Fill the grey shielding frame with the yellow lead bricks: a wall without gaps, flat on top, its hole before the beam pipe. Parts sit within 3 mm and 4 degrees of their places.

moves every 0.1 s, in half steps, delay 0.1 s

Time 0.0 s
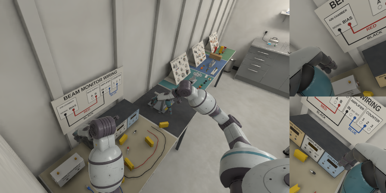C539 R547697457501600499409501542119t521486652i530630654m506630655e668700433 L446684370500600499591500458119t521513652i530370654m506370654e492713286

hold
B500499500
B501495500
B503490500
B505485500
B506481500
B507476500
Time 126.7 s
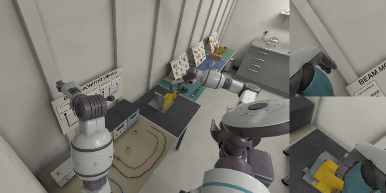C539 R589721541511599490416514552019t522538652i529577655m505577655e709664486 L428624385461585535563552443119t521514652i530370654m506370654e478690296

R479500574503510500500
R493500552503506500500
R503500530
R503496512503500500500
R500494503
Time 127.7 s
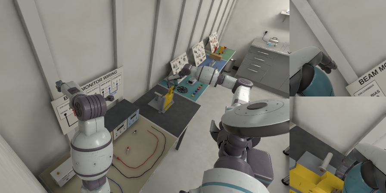C539 R585723559510599490421514559019t522538652i529577655m505577655e700660493 L428624385461585535563552443119t521514652i530370654m506370654e478690296

hold
R500490497
Rt501531488
hold
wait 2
R499490502500498500500
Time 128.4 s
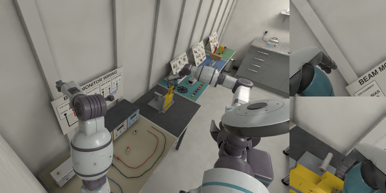C539 R585723559510599490421514559019t521538652i529577655m505577655e700660493 L428624385461585535563552443119t521514652i530370654m506370654e478690296

R499488504502496501500
R501486506503496500500
R502490504
R499494502500498500500
R500500500
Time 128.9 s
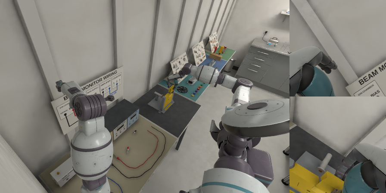C539 R585722561510599492419513558019t521538652i529577655m505577655e699660493 L428624385461585535563552443119t521514652i530370654m506370654e478690296

R500502500e500508500
R500504500
R500502500
R501504498
R500504500
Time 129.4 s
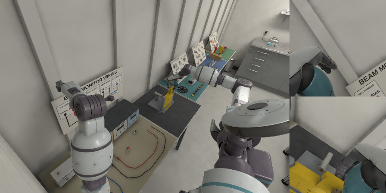C539 R585724561510599491419513557019t521538652i529577655m505577655e699661494 L428624385461585535563552443119t521514652i530370654m506370654e478690296

R500504500
R500504500
R498504499
R500504500
R500506500
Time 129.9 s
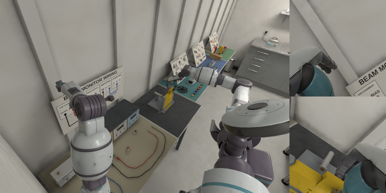C539 R585727561510599492419513557019t521538652i529577655m505577655e699661494 L428624385461585535563552443119t521514652i530370654m506370654e478690296

R501506498
R501504498
R500502500
R498502499
R498504499
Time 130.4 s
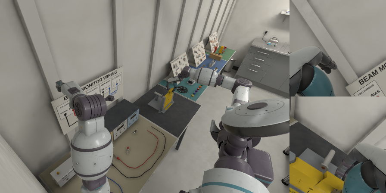C539 R585730561510599492419513557019t522538652i529577655m505577654e699660494 L428624385461585535563552443119t521514652i530370654m506370654e478690296

R500504500
R500504500
R500504500
R500504500t500531488
R500504500
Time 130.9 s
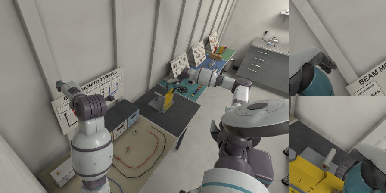C539 R585733561510599492419513557019t522538652i529577655m505577654e698660494 L428624385461585535563552443119t521514652i530370654m506370654e478690296

R500504500
R501504498
R501504498
R500502500
hold
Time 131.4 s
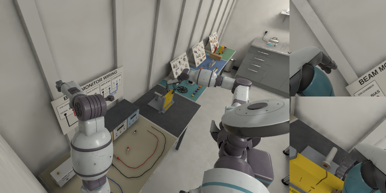C539 R585735560510599492419513557019t521538652i529577654m505577654e698660494 L428624385461585535563552443119t521514652i530370654m506370654e478690296

hold
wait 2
R501506498t500516495i500488496m501493497
R500504500t500501500i500500501m500499500
R500502500t500499500i500501500m500501500
R500500500i500501500
